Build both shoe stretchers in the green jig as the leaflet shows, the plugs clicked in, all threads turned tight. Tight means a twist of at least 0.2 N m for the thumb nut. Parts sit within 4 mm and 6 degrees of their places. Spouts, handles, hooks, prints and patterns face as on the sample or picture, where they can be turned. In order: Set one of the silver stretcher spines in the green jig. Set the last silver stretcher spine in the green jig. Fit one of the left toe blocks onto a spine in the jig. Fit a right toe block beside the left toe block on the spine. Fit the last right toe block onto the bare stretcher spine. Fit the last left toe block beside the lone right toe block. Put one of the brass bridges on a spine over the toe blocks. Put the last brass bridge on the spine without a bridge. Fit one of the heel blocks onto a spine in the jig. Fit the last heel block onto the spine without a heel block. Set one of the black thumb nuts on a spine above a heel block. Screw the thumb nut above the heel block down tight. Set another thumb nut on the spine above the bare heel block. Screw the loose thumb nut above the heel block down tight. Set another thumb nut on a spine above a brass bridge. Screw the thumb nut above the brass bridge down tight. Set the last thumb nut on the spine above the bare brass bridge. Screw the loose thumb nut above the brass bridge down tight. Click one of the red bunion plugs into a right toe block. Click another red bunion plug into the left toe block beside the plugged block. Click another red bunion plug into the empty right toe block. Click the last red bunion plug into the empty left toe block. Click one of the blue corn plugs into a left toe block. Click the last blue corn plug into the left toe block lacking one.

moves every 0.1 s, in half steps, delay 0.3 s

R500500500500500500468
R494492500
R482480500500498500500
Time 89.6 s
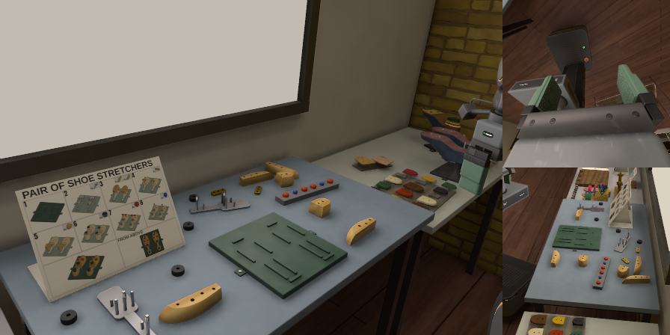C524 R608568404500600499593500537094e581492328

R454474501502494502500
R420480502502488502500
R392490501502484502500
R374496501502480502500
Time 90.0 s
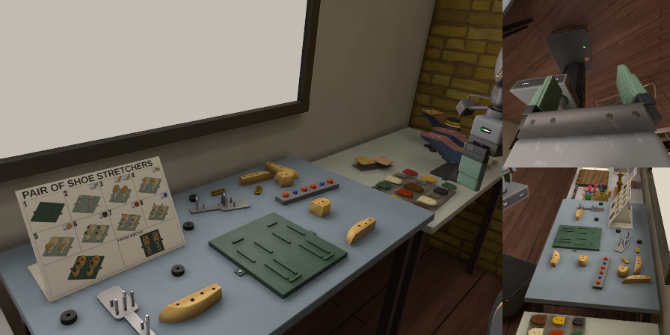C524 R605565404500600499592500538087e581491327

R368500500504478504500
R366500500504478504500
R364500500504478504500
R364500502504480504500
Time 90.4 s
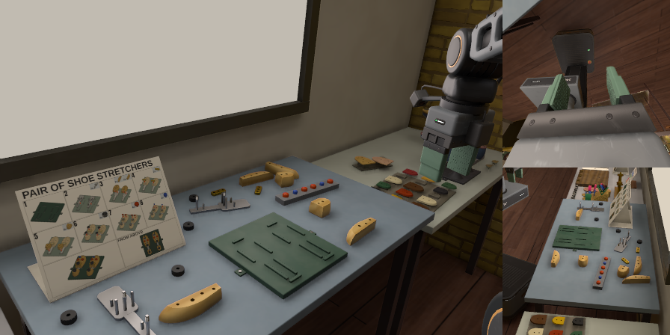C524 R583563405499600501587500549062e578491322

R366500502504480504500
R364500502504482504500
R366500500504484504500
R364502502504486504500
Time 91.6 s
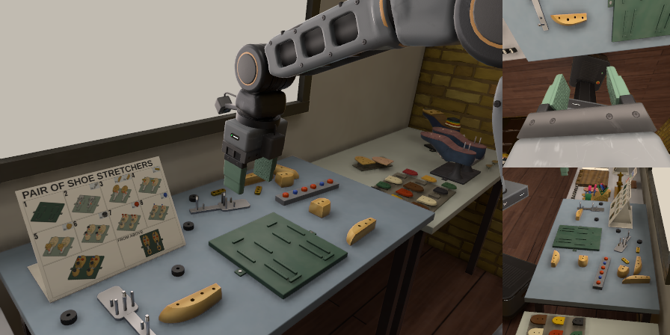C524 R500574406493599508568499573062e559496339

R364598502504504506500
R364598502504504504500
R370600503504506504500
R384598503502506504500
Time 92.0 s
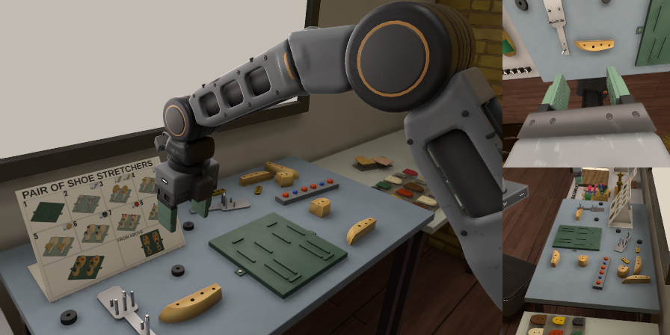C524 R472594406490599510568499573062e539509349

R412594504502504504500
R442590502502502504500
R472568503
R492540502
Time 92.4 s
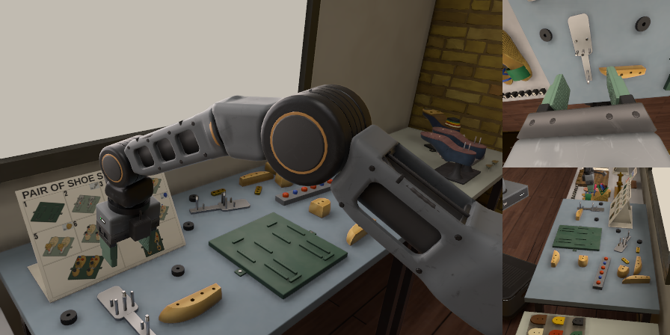C524 R447614406489599512571499571062e520531355

R500518502
R500508502
hold
hold
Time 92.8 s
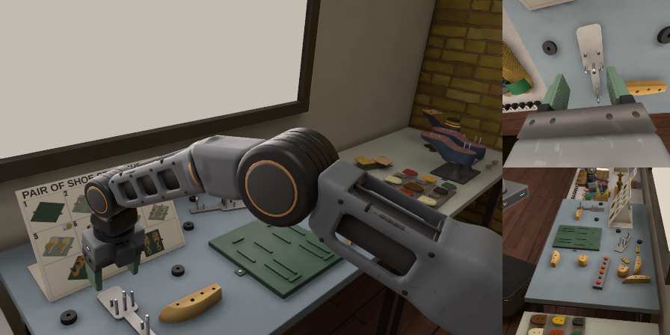C524 R442626406488598513571500570062e514545357

hold
R512506502
R520516503498500498500
R522538503
R514558502500500498490
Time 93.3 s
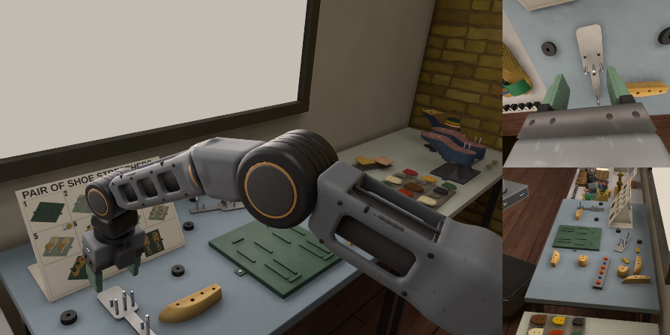C524 R441627406488598513571500570062e514546357

R508568502
R502562502500500500500
R502546500
R500526500
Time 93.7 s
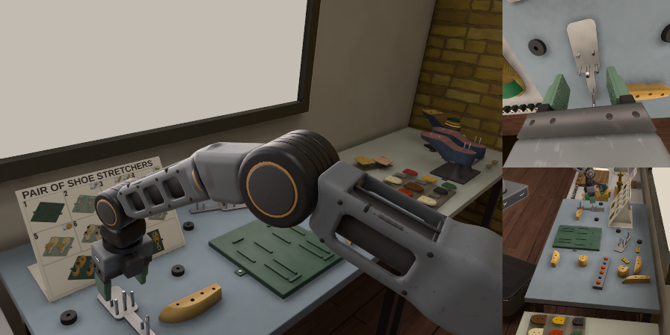C524 R445634406489599512571499570062e514547358

hold
R500502500
hold
R500500500500500500478
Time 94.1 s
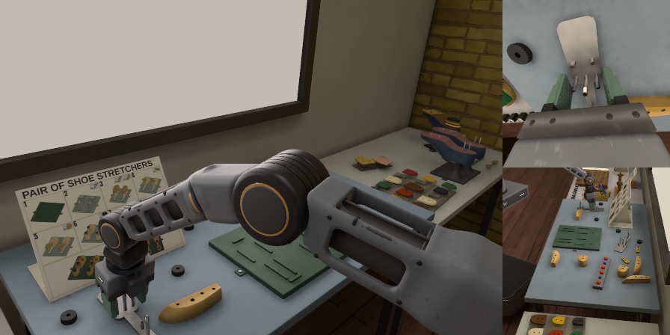C524 R446644407489599512571499570052e513553359

hold
hold
hold
hold
hold
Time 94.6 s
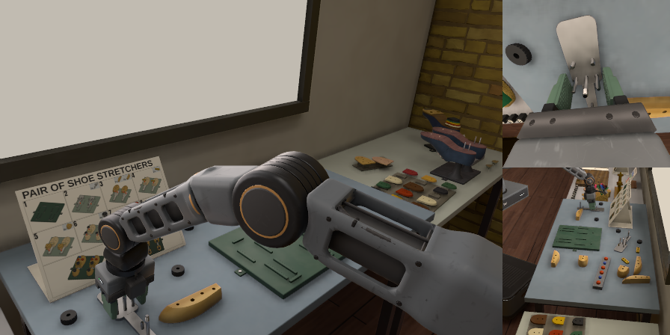C524 R445644407489599512571499570047e513554359

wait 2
R502488500
R502472502
R510442508
R524422515
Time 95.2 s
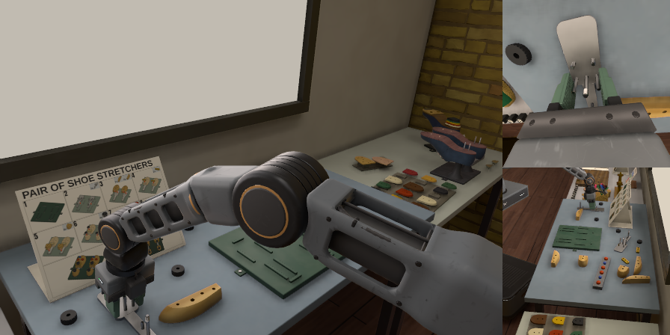C524 R445644407489599512571499570040e513554359

R549430533
R575456550
R596480565
R606492571
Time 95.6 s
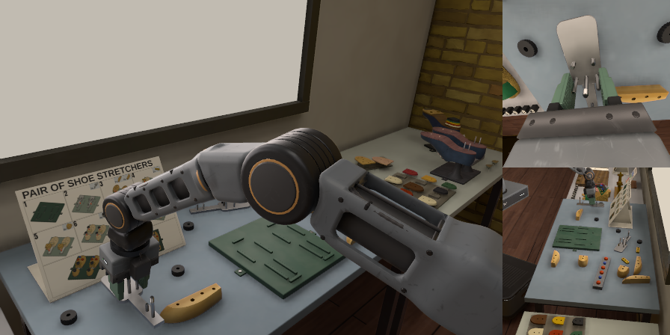C524 R449632409489599512571500570040e516546359

R608498573
R608500573
R608496573
R608498571500502500500
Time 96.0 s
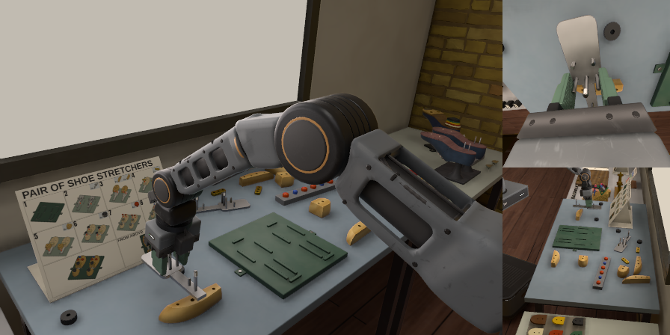C524 R468629422488599512571500570040e525535365

R606498571
R608498571500502498500
R604498569500502498500
R592500562500502500500
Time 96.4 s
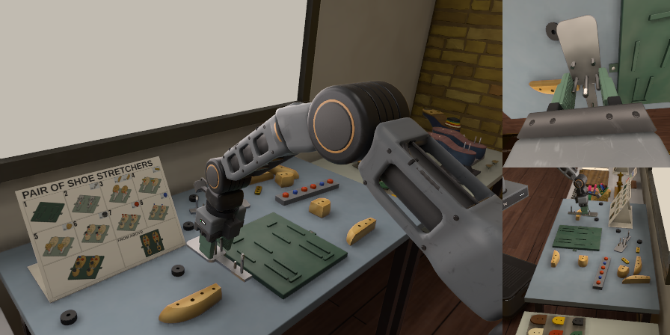C524 R491629437488599512572500570040e536532372

R567510546
R543522527500502500500
R520526513
R506520504
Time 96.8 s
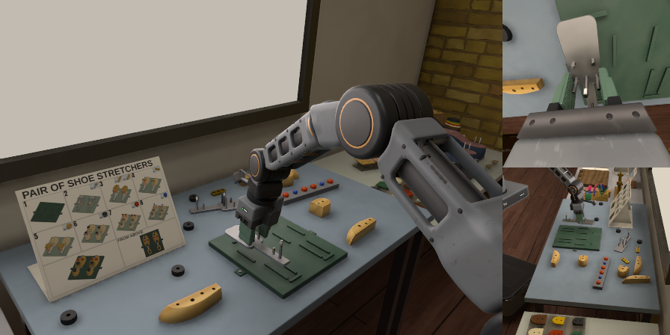C524 R511629451489599511572500569040e546533379

R500512500
R498504500
hold
hold
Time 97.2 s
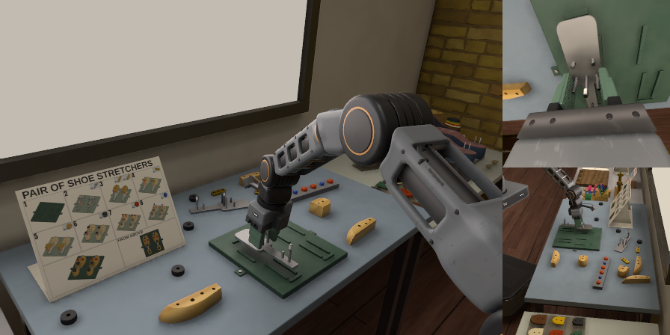C524 R515634453489599511573500569040e549537382

hold
R500508500
R498516502
R498520502
R500518500
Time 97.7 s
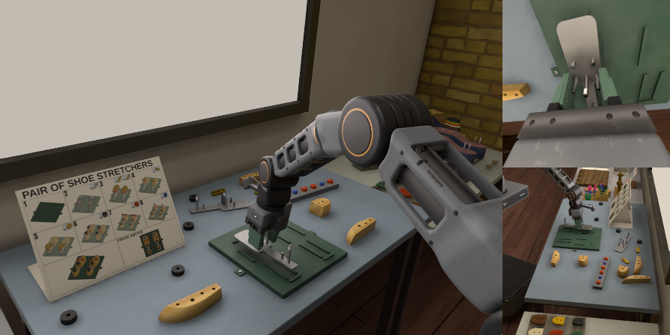C524 R515634453489599511573500569040e549538382

R502512498
R500506498
R500504500
R500506500
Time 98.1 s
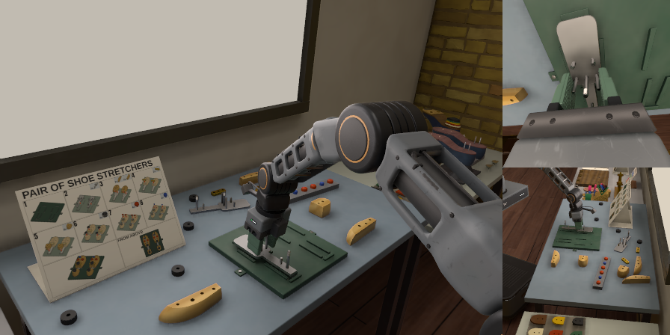C524 R515639453489599511573500569040e548540384

R500506500
R500506500
hold
R500504500500498500500
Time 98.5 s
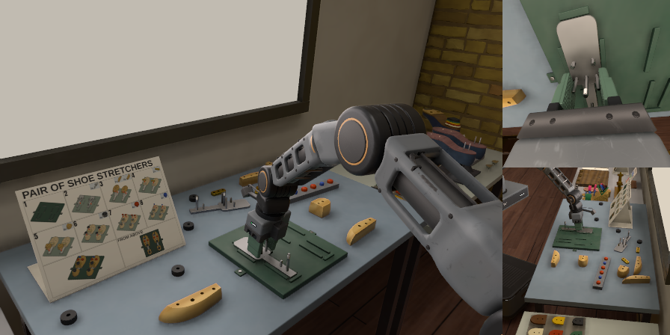C524 R515640453489599511573500569040e548541384

hold
hold
R500504500500500500514
hold
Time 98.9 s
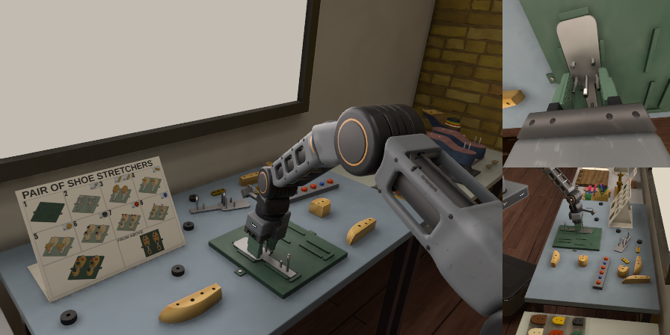C524 R515640453489599512572500569040e548542384

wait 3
R500502500
hold
hold
R500488500
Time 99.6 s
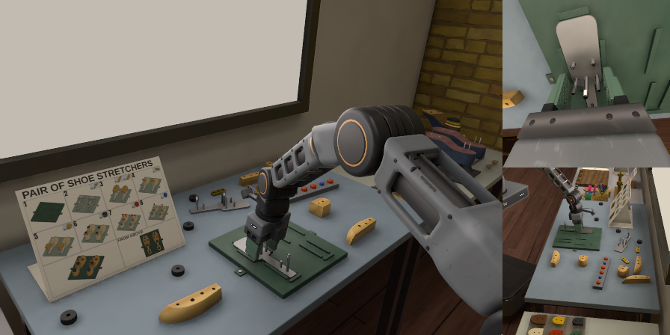C524 R515641453489599512572500569054e548542384

R500472500500500500507
R500444500
R502420496
R506402486498498498500
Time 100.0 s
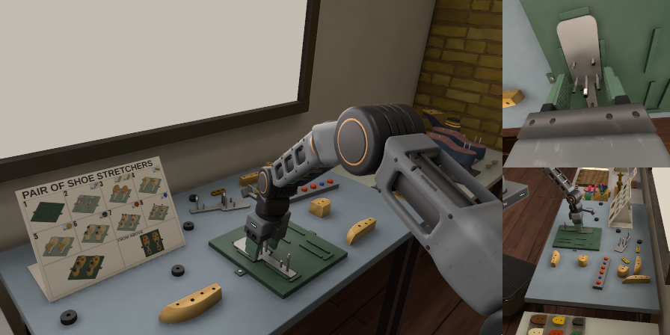C524 R514640453489599512572500569054e548541384

R515396470494496494500
R527396445488492490500
R536396423486490486500
R536394421486490486500
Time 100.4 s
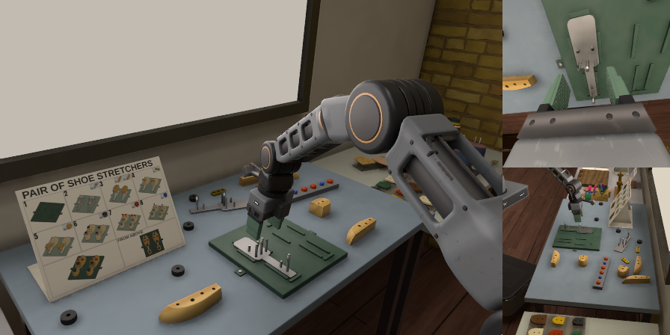C524 R515623452490599511572500570061e550532380

R530394437488492488500
R519396464490496492500
R508396486
R502396496
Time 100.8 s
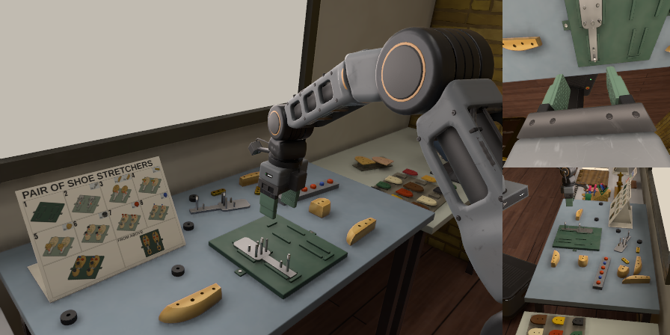C524 R522601438498600503567499574061e554515368

R500396498
R500396500
R500398502
R500402502
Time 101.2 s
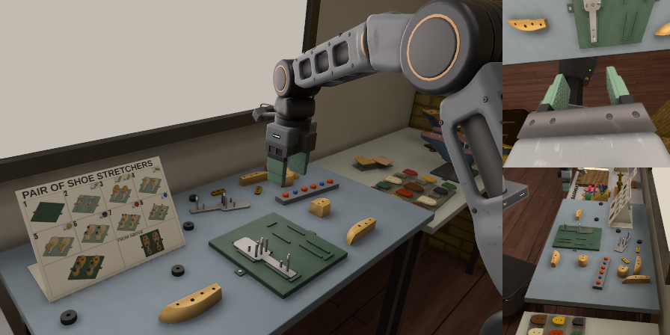C524 R524579435500600500567500575061e557507360

R500410500
R500436500
R500466500
R500494500
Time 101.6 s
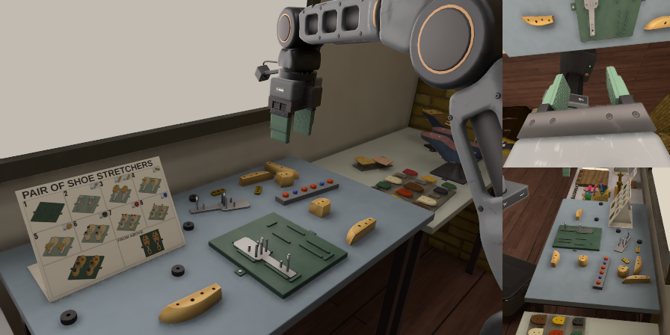C524 R524558435500600500567500575061e559505358

R500512500
R500522500
R500522500
R500514500
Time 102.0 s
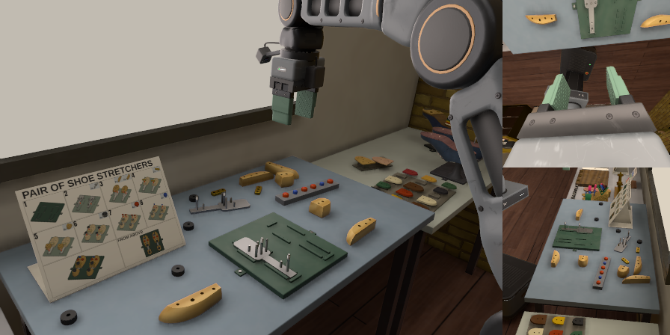C524 R524552435501600500567500575061e559505357

hold
hold
hold
R500502500
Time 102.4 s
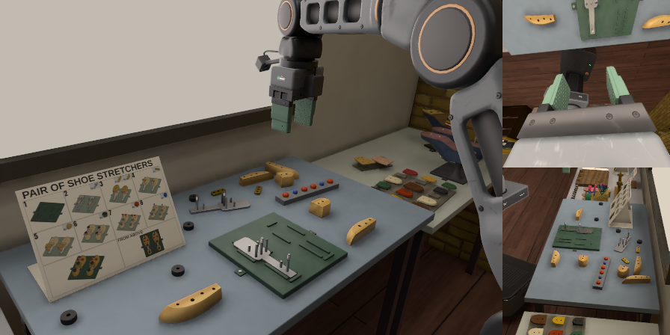C524 R524556435501600499567500575061e559505357

R500510500e500510500
R500522500e500524500
R500532500e500536500
R500542500e500542500
R500552500e500544500
R500554500e500544500
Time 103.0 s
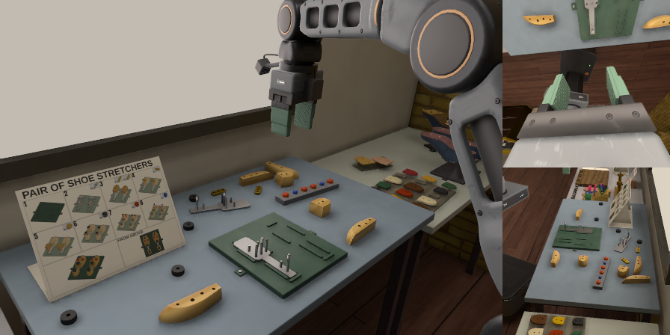C524 R524558435501600500567500575061e559507357

R500548502e500544500
R500544500e500544500
R500542500e500544500
R500544500e500544500
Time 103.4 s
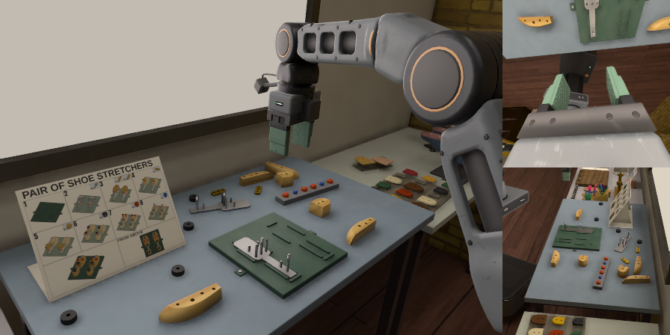C524 R523568435501600500567500575061e559516357

R500544500e500542500
R500542500e500542500
R500542500e500542500
R500540500e500542500
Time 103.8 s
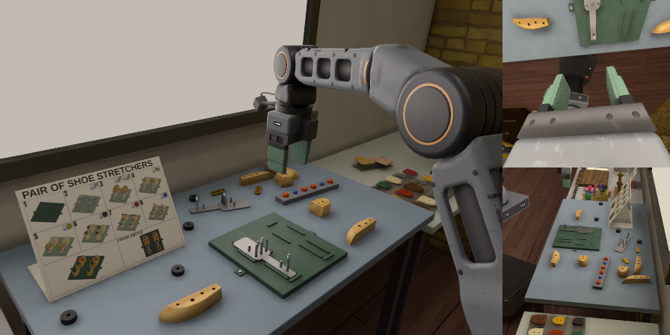C524 R523577435501600500567500575061e559525358

R500542500e500542500
R500540500e500542500
R500540500e500542500
R500542500e500542500
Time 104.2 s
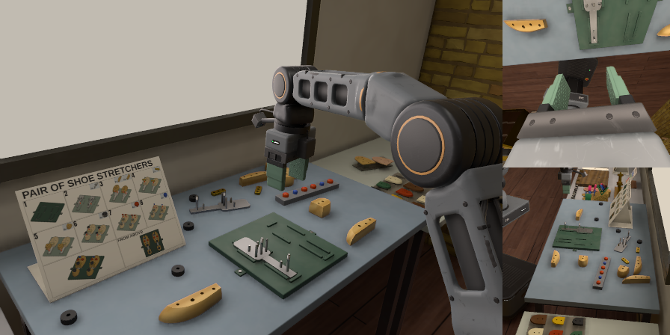C524 R523586435501600500567500575061e559533358

R500542500e500542500
R500540500e500542500
R502540500e500542500
R502536500e500542500
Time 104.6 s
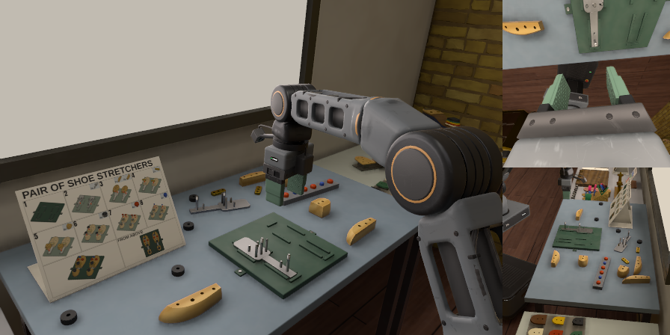C524 R523595435501600500567500575061e559542358

R500526500e500540500
R500514500e500524500
hold
R500500500
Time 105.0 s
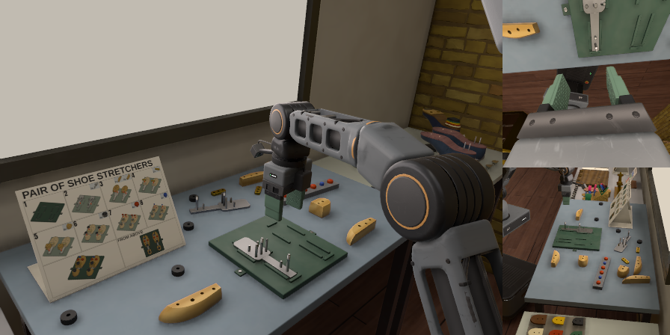C524 R524603435501600499567500575061e559551357

hold
hold
hold
B500500497
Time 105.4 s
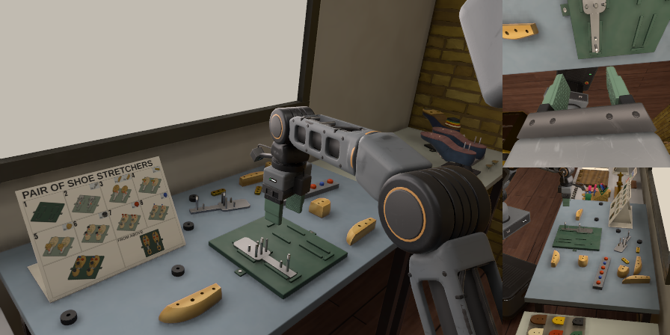C524 R524604435501600500567500575061e559554357

B500500488
B500500475
R502500502 B500500461
B500500449
R504500500 B500500439
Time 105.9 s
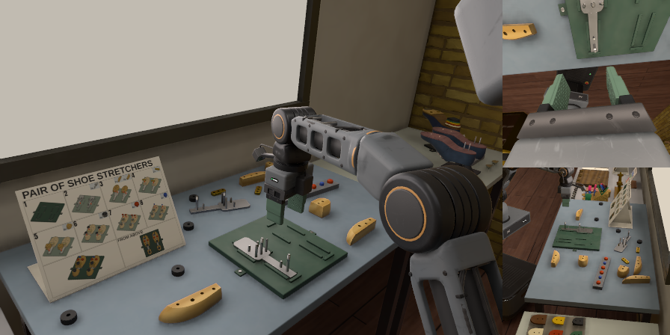C524 R526605436501600500568500573061e559554358

B500500430
R502500500 B500500425
B500500421
B500500419
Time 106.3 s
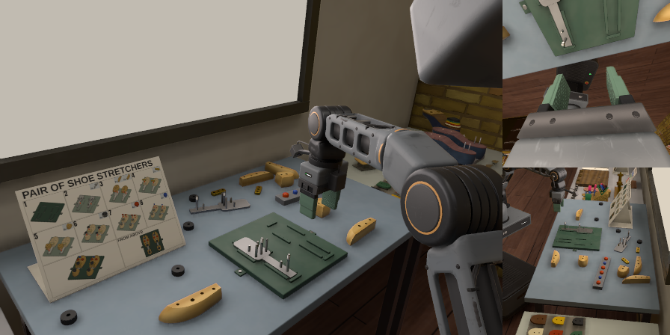C524 R547605443501600499578500562061e567554360

R502500500 B500500420
B500500423
B500500429
B500500436
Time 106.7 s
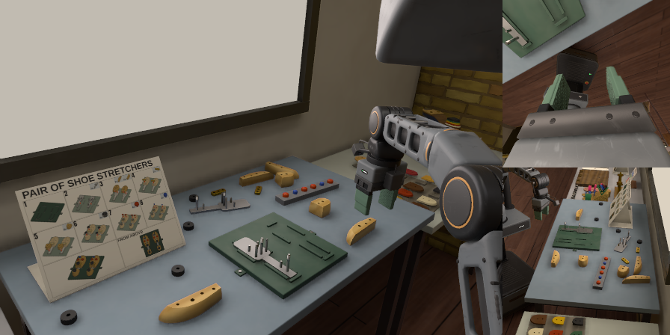C524 R580605447500600499590500543061e580554362

R498500500 B500500446
B500500457
B500500469
R498500500 B500500483
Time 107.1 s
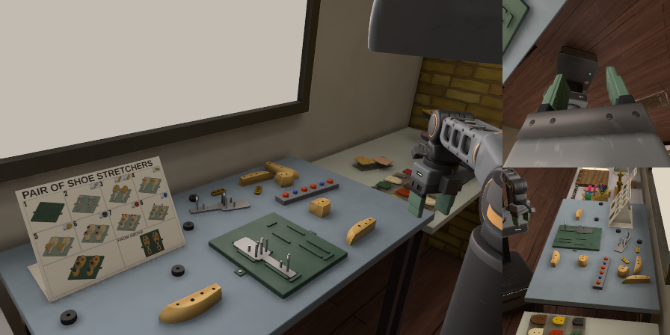C524 R609605445500600499597500524061e593554362

R496500502
hold
hold
hold
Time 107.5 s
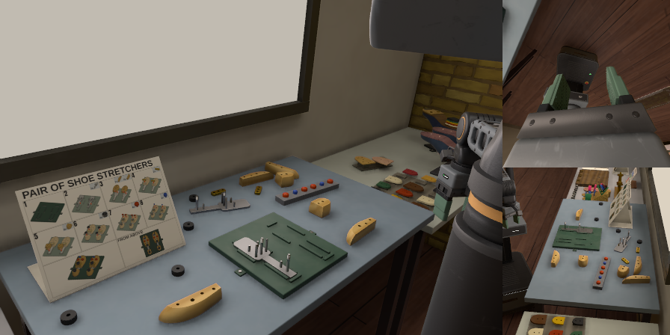C524 R619605443500600499599500516061e598554360

hold
B504500500
B512500500
B523500500
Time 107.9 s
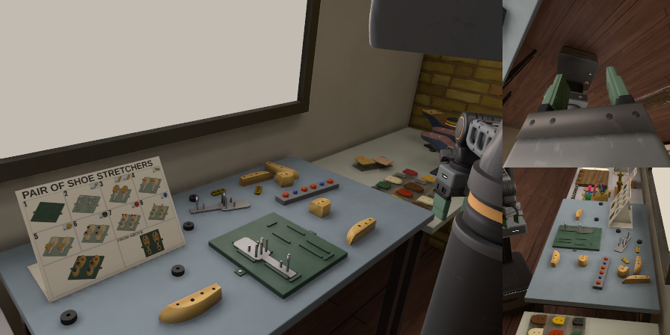C524 R619605443500600499599500517061e598554361

B533500500
B541500500
B549500501
B556500501
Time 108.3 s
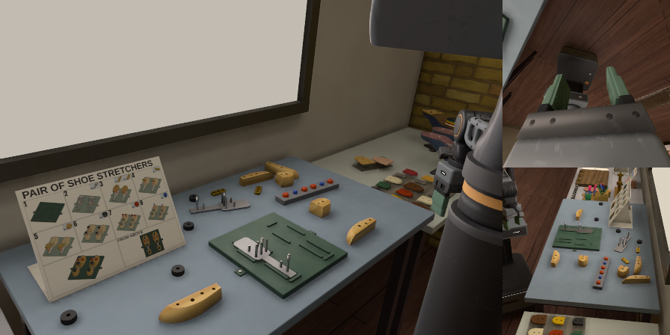C524 R621604449500600499599500517061e599554365

B563500502
B567500502
B570500502
B572500502
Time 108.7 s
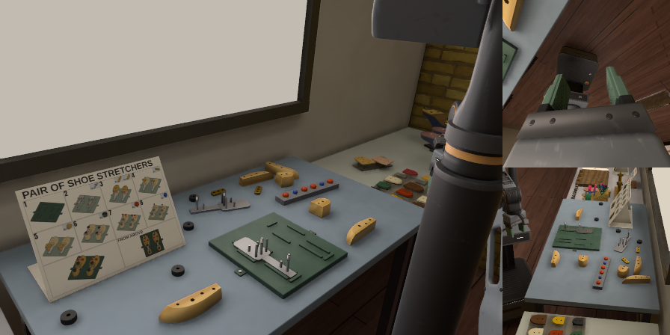C524 R627604469500600499599500517061e605554384

B573500502
B572500502
B569500501
B565500501
